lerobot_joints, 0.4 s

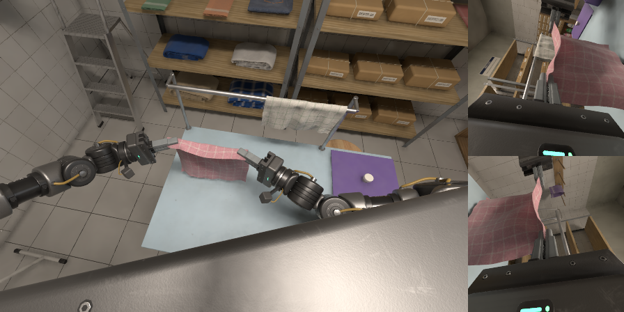R joints 18 45 -83 119 39 -5 -64, 428 -104 251, 75 66 -1, 1 0 100, 2. L joints 51 41 -92 85 6 44 -36, 509 89 252, 6 -100 0, -1 0 -100, 2. Torso joints 937. Base. Head -12 60. Camera 116 -15 796, 49 -10 -87, -21 -98 0
{"right_j1.pos": 17.6, "right_j2.pos": 45.3, "right_j3.pos": -82.8, "right_j4.pos": 119.0, "right_j5.pos": 39.1, "right_j6.pos": -4.6, "right_j7.pos": -63.5, "right_grip.pos": 2, "left_j1.pos": 51.2, "left_j2.pos": 41.4, "left_j3.pos": -92.3, "left_j4.pos": 84.7, "left_j5.pos": 5.6, "left_j6.pos": 43.9, "left_j7.pos": -36.0, "left_grip.pos": 2, "t1.pos": 937.1, "forward.pos": 0.0, "left.pos": 0.0, "turn_left.pos": 0.0, "pan.pos": -12.0, "tilt.pos": 60.0}

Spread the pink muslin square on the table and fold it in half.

{"right_j1.pos": 22.1, "right_j2.pos": 50.0, "right_j3.pos": -81.3, "right_j4.pos": 120.1, "right_j5.pos": 32.2, "right_j6.pos": -10.9, "right_j7.pos": -48.2, "right_grip.pos": 2, "left_j1.pos": 56.0, "left_j2.pos": 37.8, "left_j3.pos": -92.9, "left_j4.pos": 83.1, "left_j5.pos": -2.0, "left_j6.pos": 38.3, "left_j7.pos": -28.1, "left_grip.pos": 1, "t1.pos": 937.1, "forward.pos": 0.0, "left.pos": 0.0, "turn_left.pos": 0.0, "pan.pos": -12.1, "tilt.pos": 59.9}
